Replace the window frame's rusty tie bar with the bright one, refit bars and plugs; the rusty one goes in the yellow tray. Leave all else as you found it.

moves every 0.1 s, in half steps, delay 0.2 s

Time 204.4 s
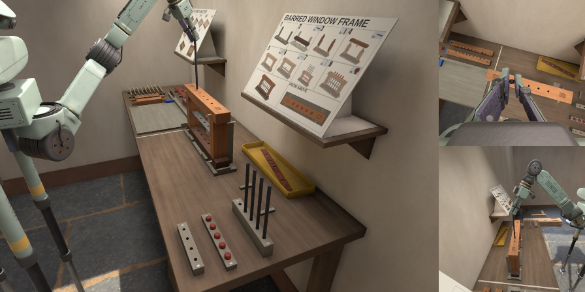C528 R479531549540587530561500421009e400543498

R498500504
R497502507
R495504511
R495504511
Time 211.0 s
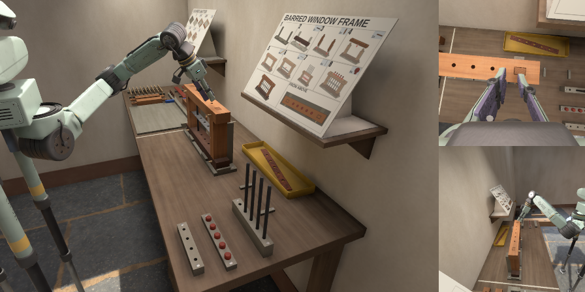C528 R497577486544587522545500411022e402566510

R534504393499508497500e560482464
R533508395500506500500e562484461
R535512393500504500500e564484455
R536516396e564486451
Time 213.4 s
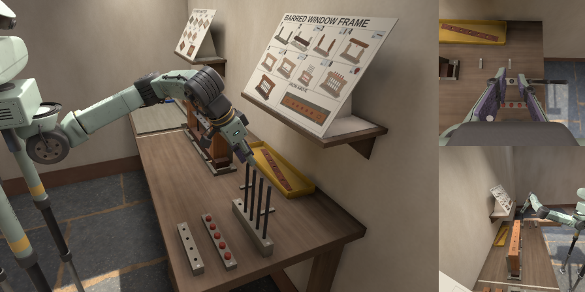C528 R525597408546587520539500408022e449565469

hold
R500500500500500500478
hold
hold
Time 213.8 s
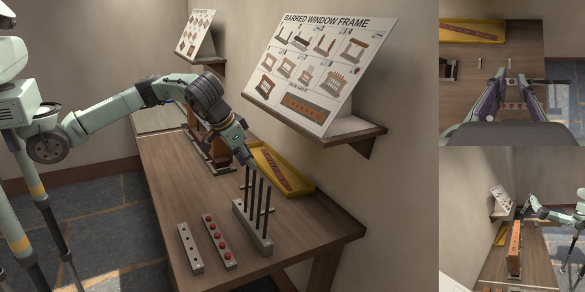C528 R525598408546587519538500408022e449566469

hold
hold
hold
hold
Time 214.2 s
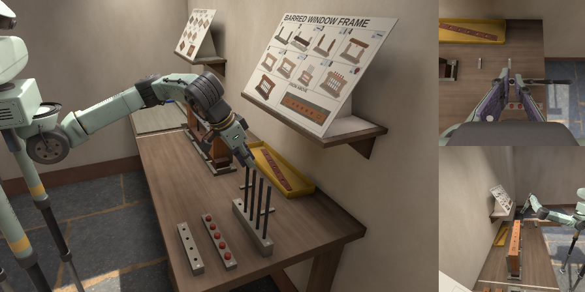C528 R525598408546587519539500408009e449566469

hold
hold
hold
R500496500
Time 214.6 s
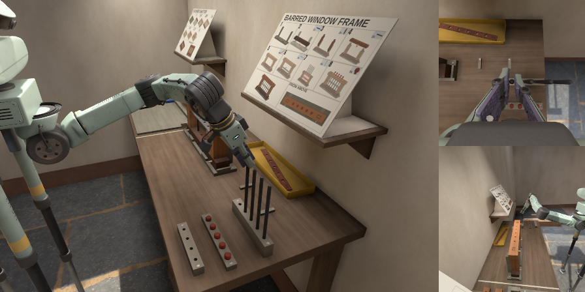C528 R525598408546587519539500408009e449566469

R500492500
R499486497
R499478497
R498462499e495476491
R497448501e491468490
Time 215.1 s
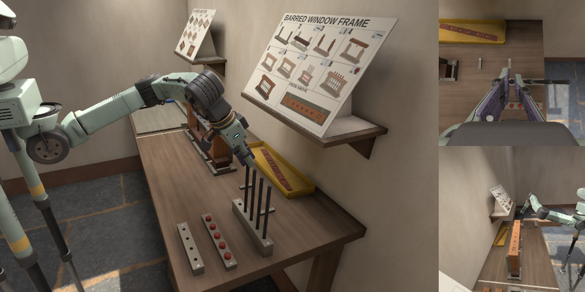C528 R525597407546587519538500408009e449565469

R497434507
R494428519
R486426544500502500500
R476424568
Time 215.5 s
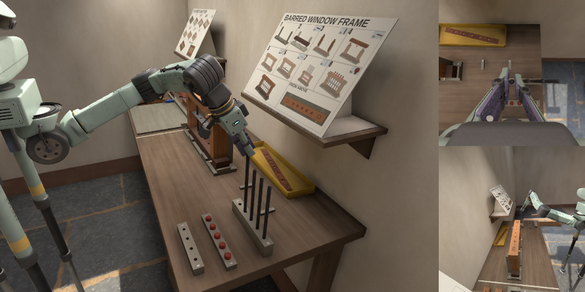C528 R525585408546587519538500408009e447559467

R473420582500504500500e454468548
R472420584500504500500e451468545
R472418584e453470539
R472420584500502500500e456476534
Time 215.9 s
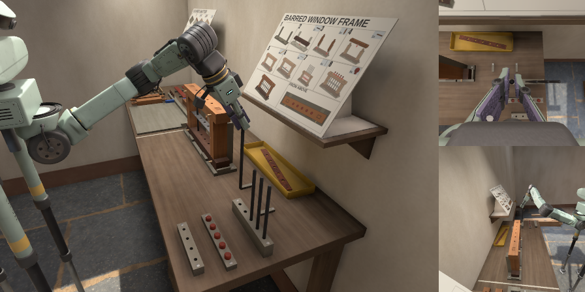C528 R520570422546587518536500407009e438553476

R472418584500504500500e455474529
R475422583e458476524
R472420584503504499500e459474520
R471420585e461474516
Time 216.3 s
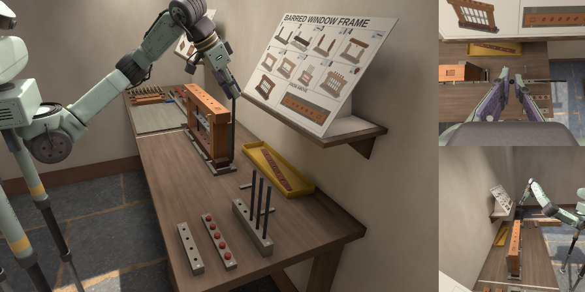C528 R514553439547587516534499406009e429548482

R470422587e462474513
R471430590500500500500e463478511
R469446600500498500500e463484517
R466460607500494500500e460490524
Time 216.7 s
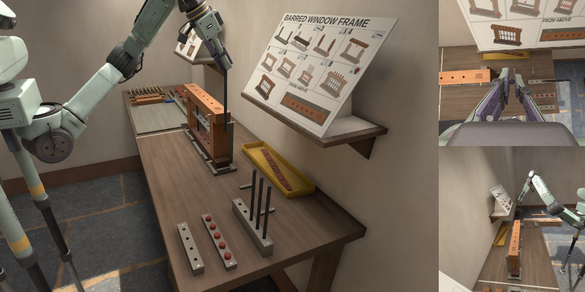C528 R508537457547587516532500405009e421542485

R467476612501490498500e459498531
R466490614500488500500e458504533
R465498615500486500500e460508533
R466500614502486501500e463506528
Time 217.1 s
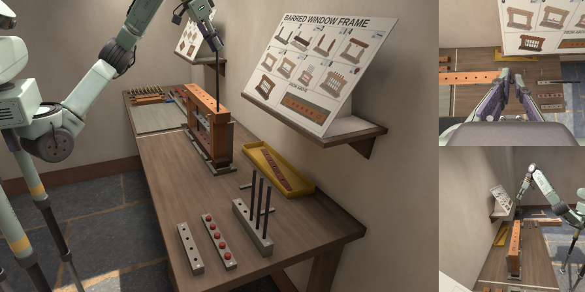C528 R502529479547586518536500407009e413542491

R464500617502486501500e464506524
R466500614500486500500e468506519
R467498612500486500500e472504516
R466498614500486500500e476500512
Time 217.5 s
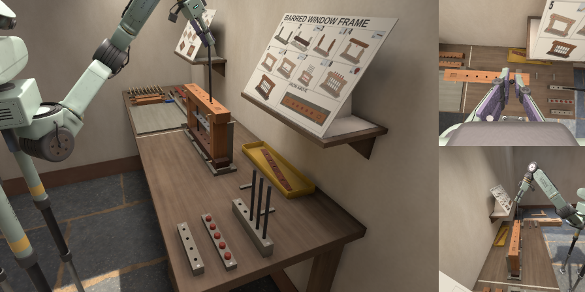C528 R494529503545587522545500411009e406543496

R467502612502488501500e479500509
R466504609503488499500
R474506584
R480508559
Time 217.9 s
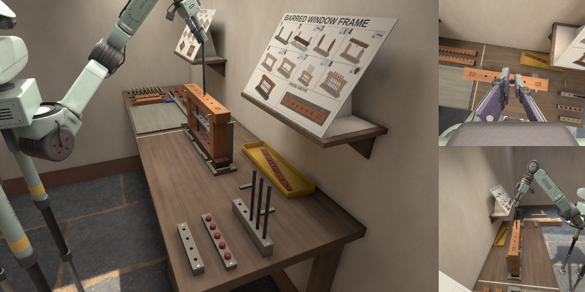C528 R487530527542587526553500415009e402543498

R490506530
hold
hold
hold
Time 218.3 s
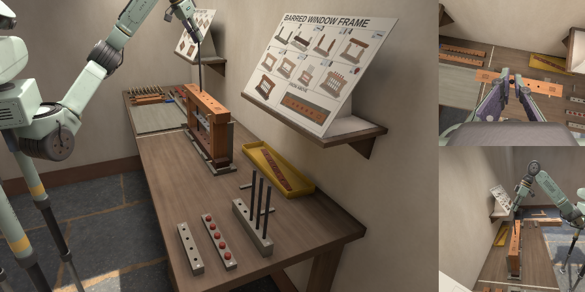C528 R484531537542586527554500416009e400545500

hold
R498500504
R497502507
R494502510
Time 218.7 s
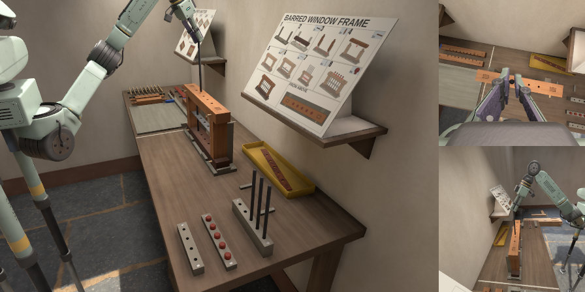C528 R484531538542586528554500416009e400545500

R494502510
R494502510
R497504507
R498506504
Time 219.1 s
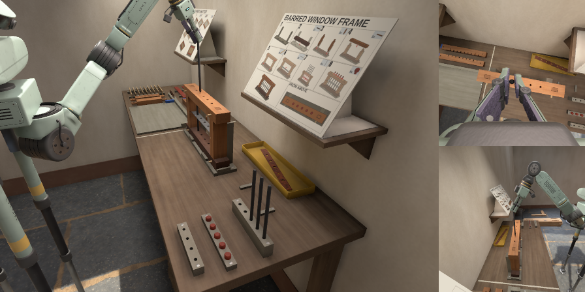C528 R483532540542586528554500416009e400545500

R499506502
R498508499
R498510499
R501512498
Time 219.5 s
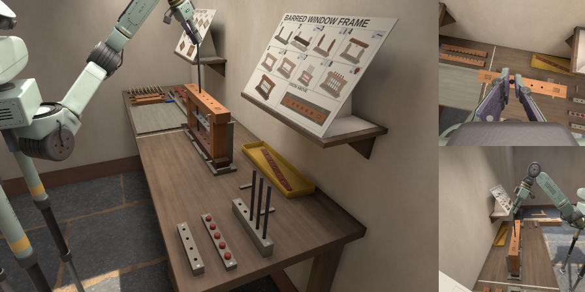C528 R482533540542586528555500416009e399546502

R500510500
hold
hold
hold
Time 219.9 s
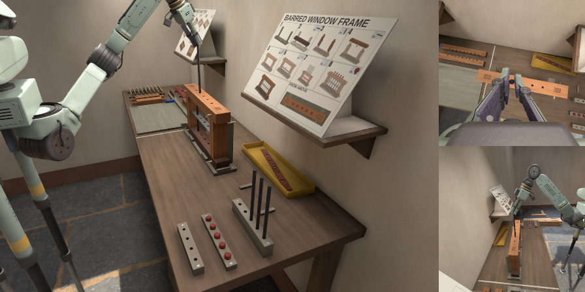C528 R483535540542586528554500416009e398548503

hold
R500520500
R500544500e477528525
R501566503497500501500e472542532
R499572502e474546532
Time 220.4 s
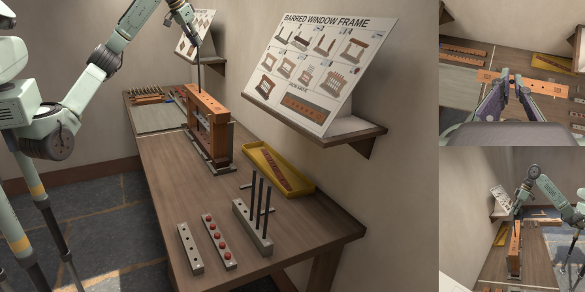C528 R482538540542586528555500416009e396551506

R500574500
R501574498499500502500
R500566500
R500556500497500503500
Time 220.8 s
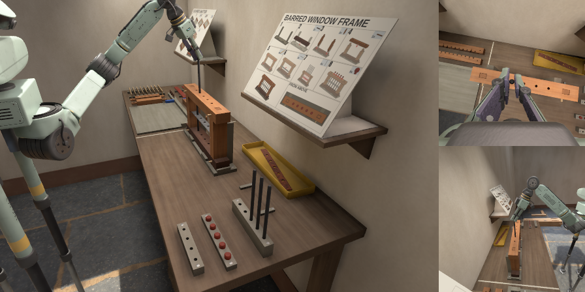C528 R483553540542587527555500416009e390562512

R500542500
R500534500e492518508
R500540500e485520509
R500554500499500502500
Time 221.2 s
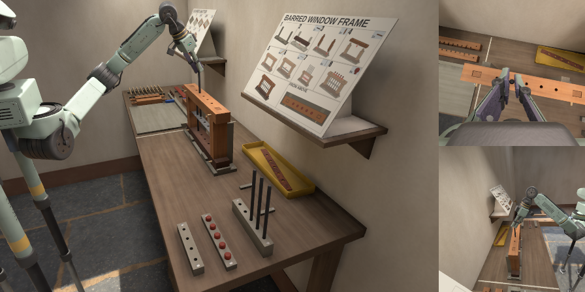C528 R483564541541587527555500416009e388568515

R500566500
R500568500497500503500
R500558500
R500542500499500502513
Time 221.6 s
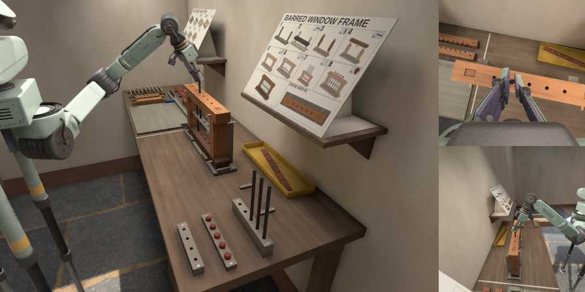C528 R483576541540588526555500416009e385576518

R498524499
R498508499
hold
hold
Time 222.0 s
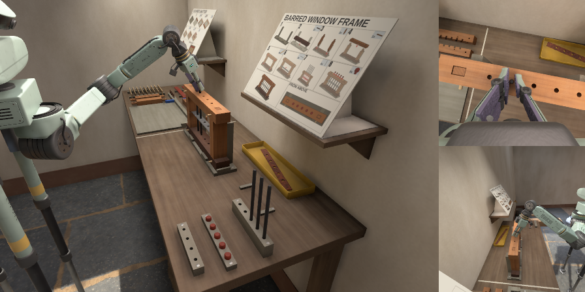C528 R483583540539588526555500416017e384580518

hold
hold
hold
R503486493e497486497
R506476481500502500500
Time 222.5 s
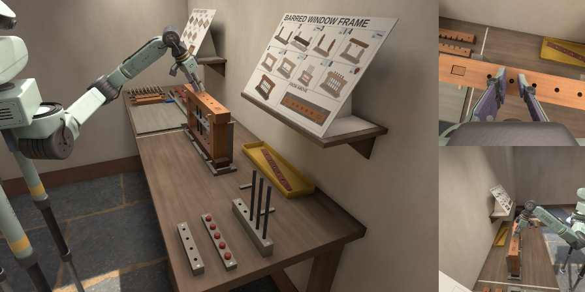C528 R483583540539588526555500416022e384580518

R512476451501504498500
R521488422501506498500
R529494399501506498500e514478493
R531496389500508500500e515462489
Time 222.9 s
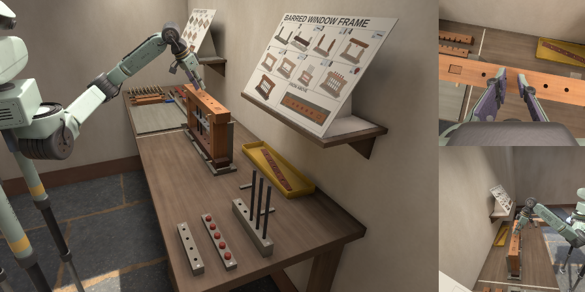C528 R485579531540588525553500415022e386577518

R530494385500508500500e521462487
R532494386501508498500e536476487
R532496386501508498500e545486486
R531496387498508499500e548484483
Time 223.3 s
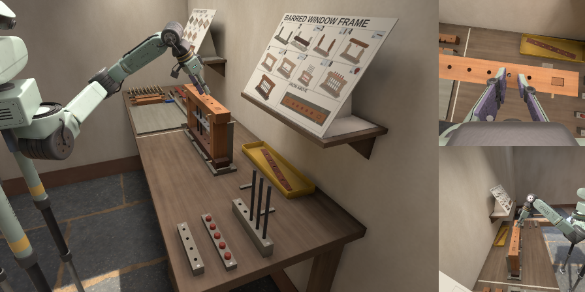C528 R492578508542587524549501413022e391571515

R531496383498510499500e552480478
R530496387500508500500e554478475
R531498387501508498500e557480472
R533498388499508497500e561478467
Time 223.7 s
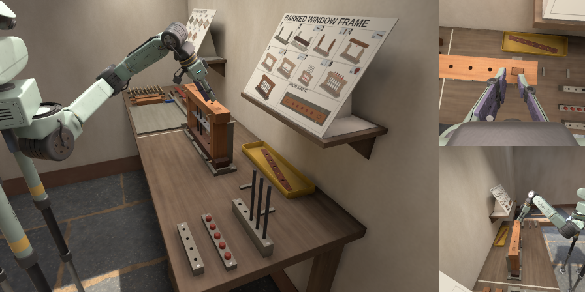C528 R498578484544587522544500410022e402567511

R533502388498506499500e563480463
R534506386500504500500e568480457
R536510392e567484452
R537512390e568484446
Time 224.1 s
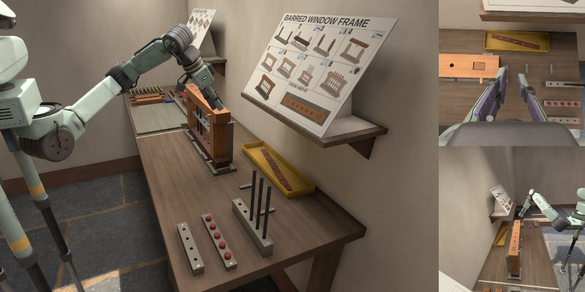C528 R505578461545587520540500408022e415562503

R538516392498502499500e573498444
R540520389
R540522389
R540522389
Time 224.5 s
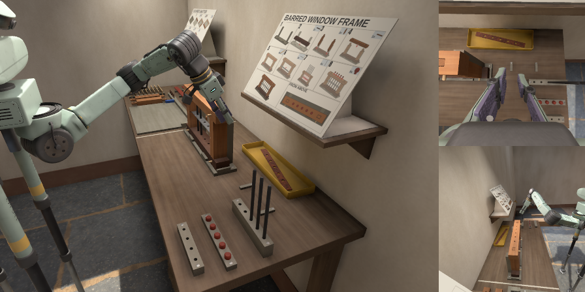C528 R513581438546587520539500408022e430560491

R539520391e561496421
R540522393e553496418
R541526396e550500417
R540530404
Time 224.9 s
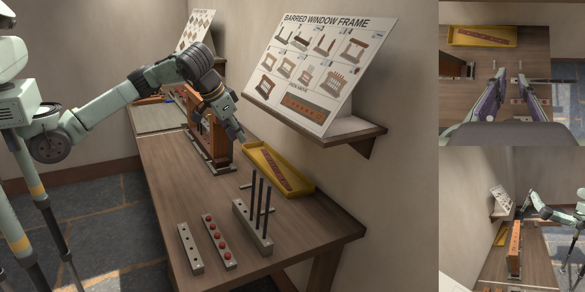C528 R521586415545587520539500408022e444560474

R535530426
R526528452
R516516476
hold
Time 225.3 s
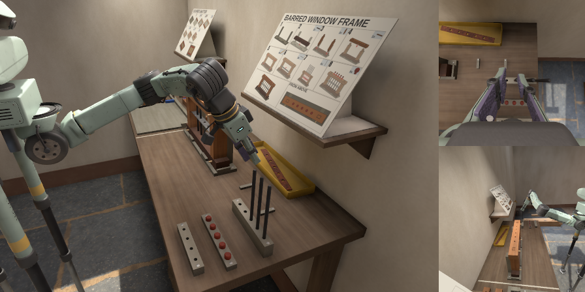C528 R528592399545587520539500408022e452562460

hold
R499500502
R499502502
R499512502
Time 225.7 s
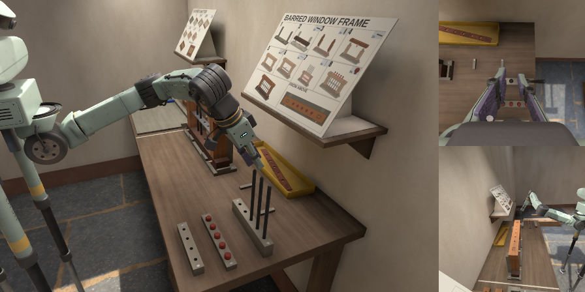C528 R529592398546587519539500408022e452563459

R501522503
R501528503
R502526501
R500516500
